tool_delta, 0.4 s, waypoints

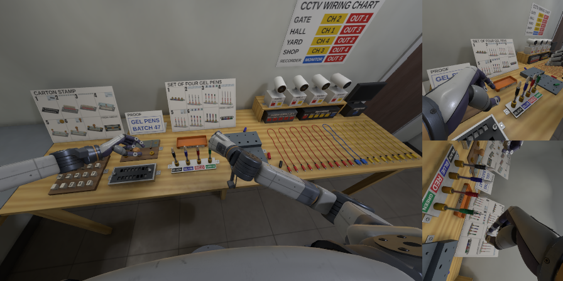R 40 471 416, 17 50 85, -95 -15 28, 2, tips 15 33 125, 16 55 126, 7 43 71, -10 41 63, -21 39 58. L -305 480 372, 72 68 12, -13 30 -94, 10, tips 15 -29 124, 15 -64 125, 7 -44 74, -10 -40 66, -21 -39 60. Base. Head -7 49. Camera 655, 0 75 66, 100 0 0

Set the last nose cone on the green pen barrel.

R512526489498466488498t499504500i500496499m500500500r500500500l500500500 L500500500500500500501t500500500i500500500m500500499l500500500 B500500500
